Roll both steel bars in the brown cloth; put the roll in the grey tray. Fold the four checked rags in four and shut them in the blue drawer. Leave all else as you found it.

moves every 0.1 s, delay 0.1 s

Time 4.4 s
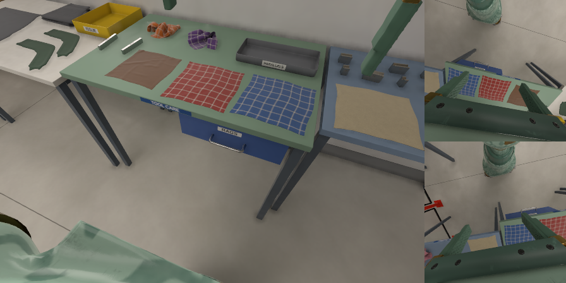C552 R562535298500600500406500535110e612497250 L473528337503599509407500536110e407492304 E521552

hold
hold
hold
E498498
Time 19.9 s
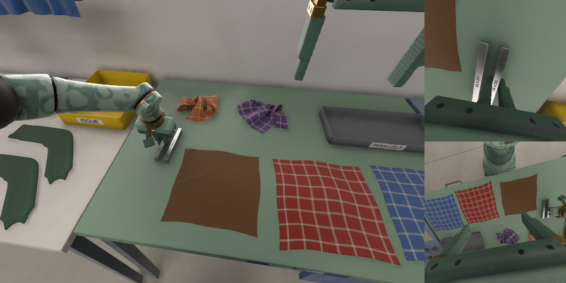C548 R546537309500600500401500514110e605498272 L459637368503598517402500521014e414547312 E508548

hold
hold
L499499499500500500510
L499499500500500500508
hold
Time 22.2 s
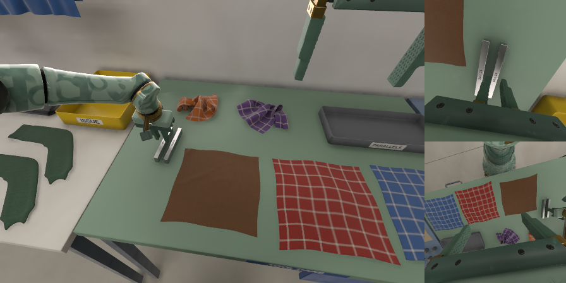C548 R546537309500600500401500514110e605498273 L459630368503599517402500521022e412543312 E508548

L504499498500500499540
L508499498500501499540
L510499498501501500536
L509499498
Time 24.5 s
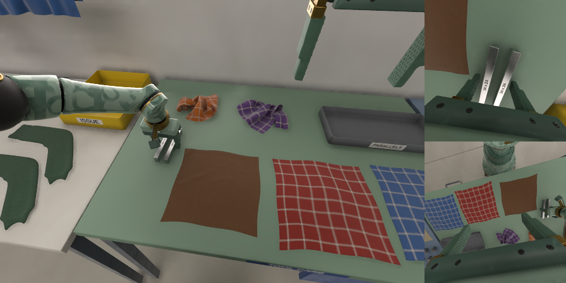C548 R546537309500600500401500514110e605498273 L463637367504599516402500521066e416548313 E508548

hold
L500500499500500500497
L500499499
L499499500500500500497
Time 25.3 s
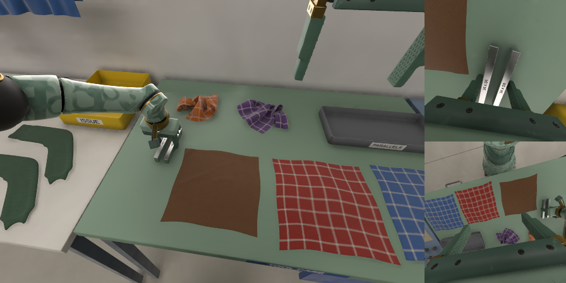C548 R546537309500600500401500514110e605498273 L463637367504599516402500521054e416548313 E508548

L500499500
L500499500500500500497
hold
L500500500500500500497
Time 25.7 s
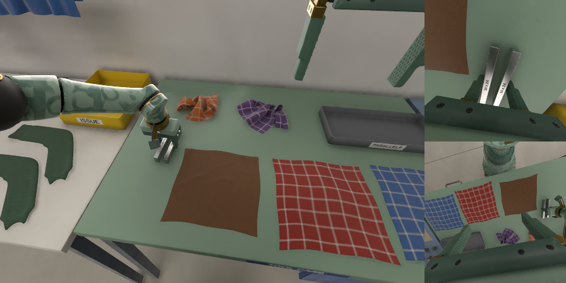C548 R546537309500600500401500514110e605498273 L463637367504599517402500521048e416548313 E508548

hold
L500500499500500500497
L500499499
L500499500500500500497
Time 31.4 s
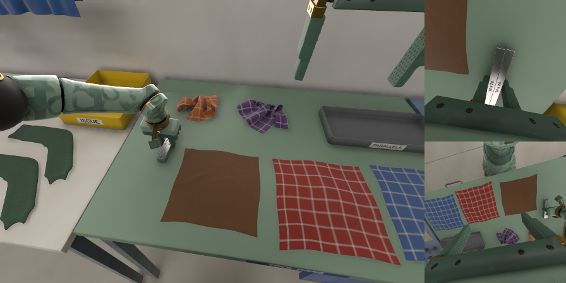C548 R546537309500600500401500514110e605498272 L463637367504599517402500521028e416548313 E508548

hold
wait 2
L500494499
L500488499
L501480500
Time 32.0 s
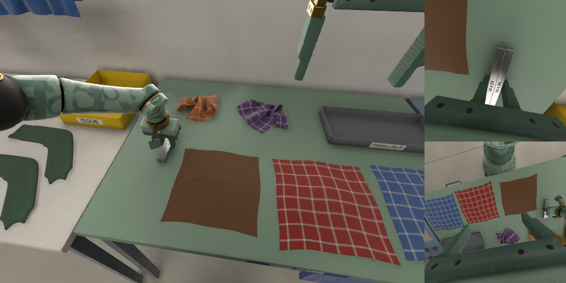C548 R546537309500600500401500514110e605498272 L463637367504599516402500521028e416547313 E508548

L502477498501500500500
L505479495501496500500
L507484491501491500500
L510489489501486500500
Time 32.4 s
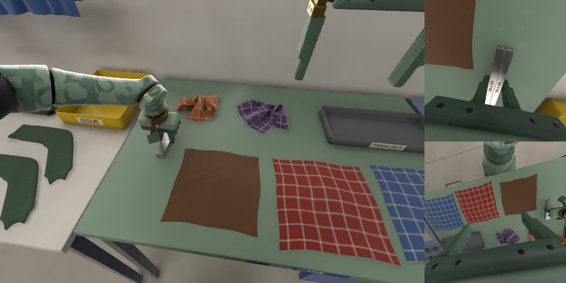C548 R546537309500600500401500514110e605498272 L464630366503599517402500518028e414543312 E508548

L512494486500484500500
L514496485500483500500
L514497484500483500500
L513497484500483500500
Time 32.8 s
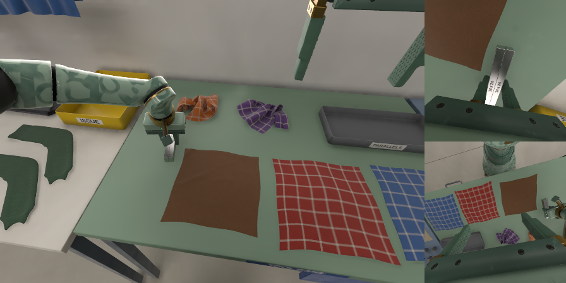C548 R546537309500600500401500514110e605498272 L469628361499598517400500495028e416541313 E508548

L513497484500483499500
L514497484500483499500
L514498484500483500500
L514498484500483500500
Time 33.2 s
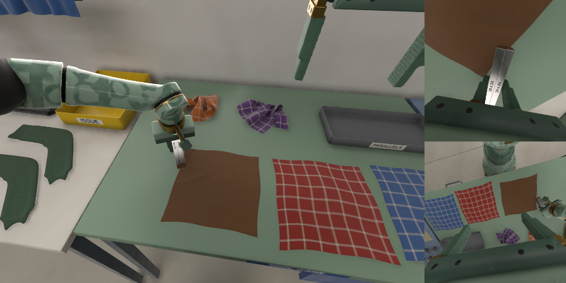C548 R546537309500600500401500514110e605498272 L474628354495599516405500470028e420541314 E508548

L514497483501483500500
L514497483501483500500
L514497484500483500500
L513497484500484500500
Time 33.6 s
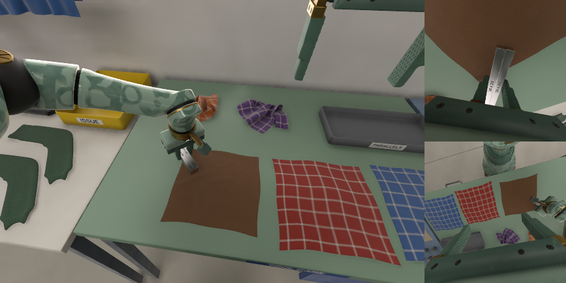C548 R546537309500600500401500514110e605498272 L480628348490598515416500446028e424542315 E508548

L513497484500484500500
L514498483500483500500
L514498483500483500500
L514497484500483500500
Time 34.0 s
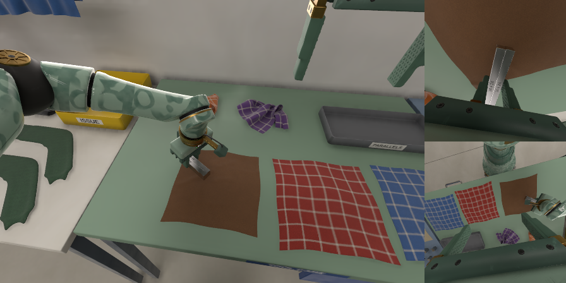C548 R546537309500600500401500514110e605498272 L486628341487598512432500427028e430543316 E508548

L514497484500483500500
L514497483501483500500
L514497483501483500500
L514497483500483500500
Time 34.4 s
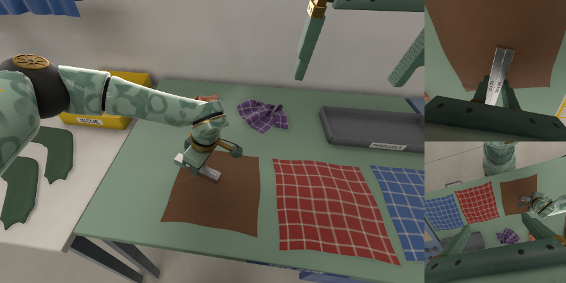C548 R546537309500600500401500514110e605498272 L492628334484598508453500412028e435545317 E508548

L513498484500483500500
L513499485500484499500
L513501485500487500500
L512504485500492500500
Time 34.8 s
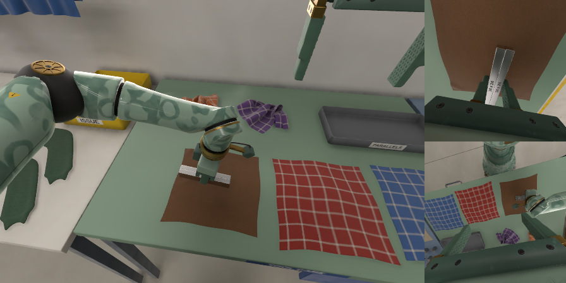C548 R546537309500600500401500514110e605498272 L497628328483599504477500403028e439547317 E508548

L511507486
L508509489
L505509493
L502509497
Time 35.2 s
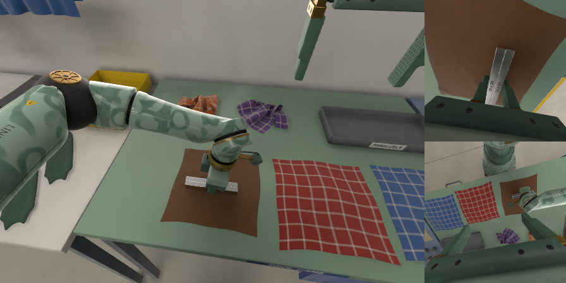C548 R546537309500600500401500514110e605498272 L502632322483599503484500401028e444551317 E508548

L501508499
L500505499
L500503499
hold
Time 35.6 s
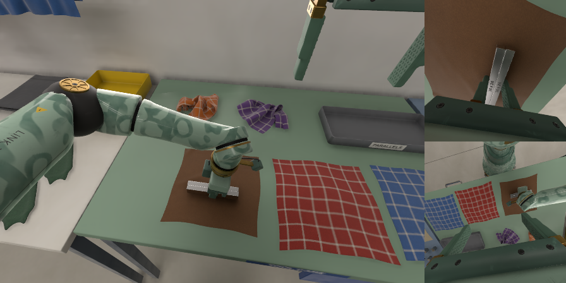C548 R546537309500600500401500514110e605498272 L503636322483599502484500401028e445554316 E508548

hold
hold
hold
L500498499500500500510
hold
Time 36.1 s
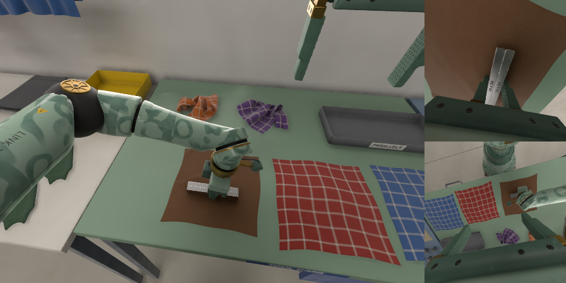C548 R546537309500600500401500514110e605498273 L503637322483599503484500401030e445554316 E508548

hold
hold
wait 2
R499505499500504500460 L500494500
R498512499500509500460 L500487500
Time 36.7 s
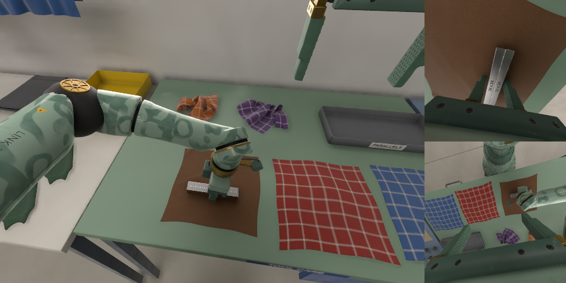C548 R546537309500600500401500515108e605498273 L503636322483599502484500401038e445554316 E508548

R497519498500513500460 L499481500501500501500
R496524498500516500468 L497479499
R495528497501518500500 L494484498500500499500
R494530496501518500500 L492490497500500498500
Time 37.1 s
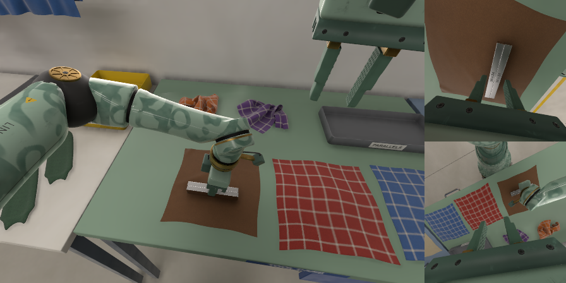C548 R544546309500600500406500535038e606502275 L502629322483598504484501401038e444549317 E508548

R493531495500518500500 L489495496499500497500
R494531495500518500500 L488497496499500497500
R494531495500518500500 L487499496499500498500
R494531495500518500500 L487499496500500498500
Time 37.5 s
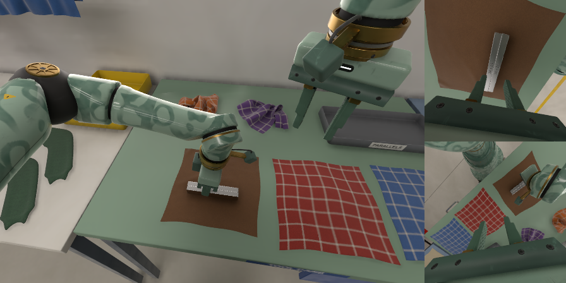C548 R542559307501600500419500559038e607510279 L497627320487599503484500401038e437548317 E508548

R494531495500518501500 L487498496500500497500
R494531495501518501500 L487498496499500497500
R494531495501518500500 L487499496499500498500
R494531495500518500500 L487499496499500498500
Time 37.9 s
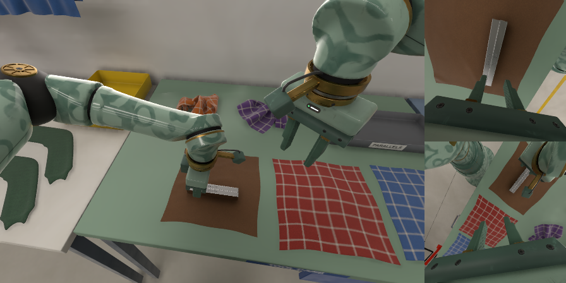C548 R539573305500600500438500578038e607518283 L492626319491600502484500401038e429548316 E508548

R494531495500518500500 L487498496500500497500
R494531495501518500500 L487498496500500497500
R493531495501517500500 L487498496499500498500
R494531495500517501500 L488499496499500498500
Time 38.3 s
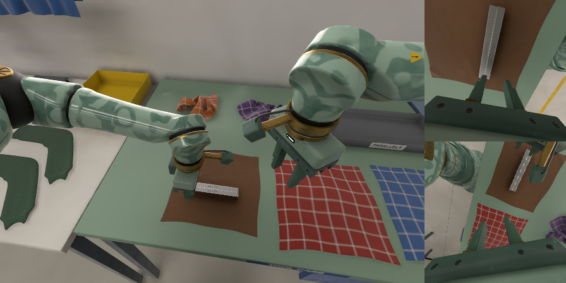C548 R537587303501600500461500592038e606527286 L486626317495600502484501401038e421547314 E508548

R494531495500518501500 L488499496499500497500
R494532495501518500500 L487499495499500497500
R491535494501517500500 L485500492500500498500
R489538493500517500500 L483503489500500499500
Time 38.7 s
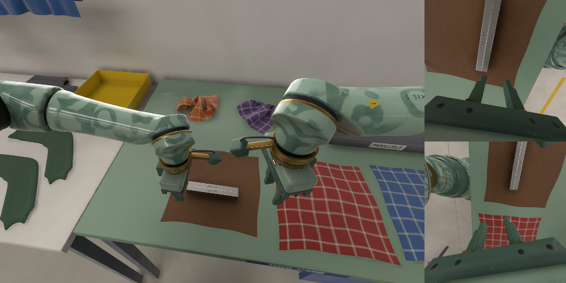C548 R534601302501600500486500599038e604537288 L481625315499600501484500401038e413548312 E508548

R487543492500517501500 L481506484
R484545492501516501500 L481508481
R487541493501513500500 L485509484
R491535495501509500500 L489510489
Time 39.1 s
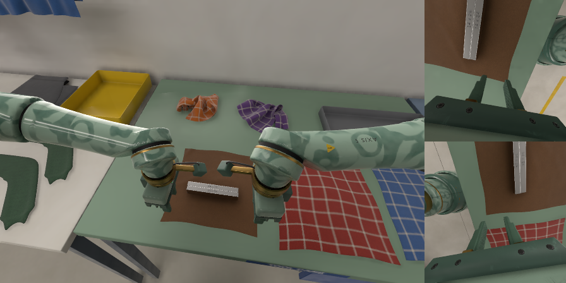C548 R528619299500600500510500599038e599551291 L473628309500600501484500401038e406549308 E508548

R496530497 L494511494
R499524499 L498511498
R500517500 L500508500
R500511499 L500505500
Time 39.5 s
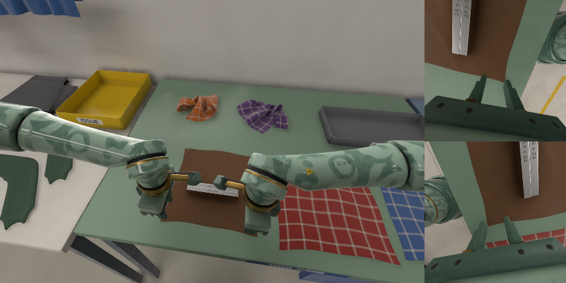C548 R527631298500600500516500599038e596560290 L471633307499600500484500401038e403551306 E508548

R500506499 L500503499
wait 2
L500499500
R500500500 L500500500
R501504500 L502504500500500499500
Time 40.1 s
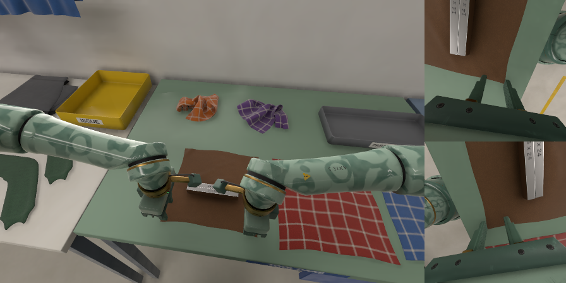C548 R527634298500600500516500599038e595562290 L471634307499600500484500401038e404552306 E508548

R503508500 L503508500
R503509500e503509496 L503508500
R502508500 L503508499
R501507500 L502507499
